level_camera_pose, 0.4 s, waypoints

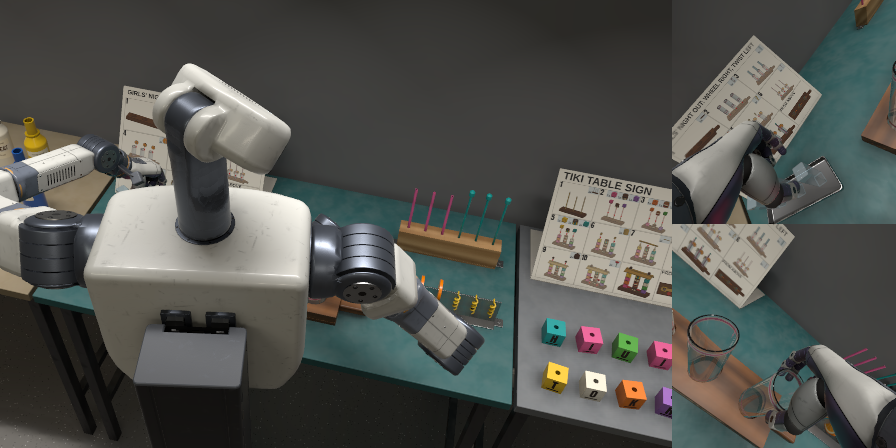R 38 1126 996, 0 100 0, 12 0 99, 51, tips 15 10 125, 24 76 125, 6 77 125, -10 43 56, -22 41 51. L -379 1124 1178, 0 100 0, -61 0 -79, 27, tips 15 -18 124, 15 -76 126, 6 -43 75, -10 -40 66, -21 -39 59. Base. Camera 1281, 5 71 70, 100 -7 0
R510782499500600500512500599051t500500500i500500500m500500500r500500500l500500500 L405781545500600500439500421027t500500500i500500500m500500500r500500500l500500500 B500500500

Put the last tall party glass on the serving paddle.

R510784499500600500512500599036t501518498i499489498m500492498 L405781545500600500439500421026m500501499r500500498l501500500
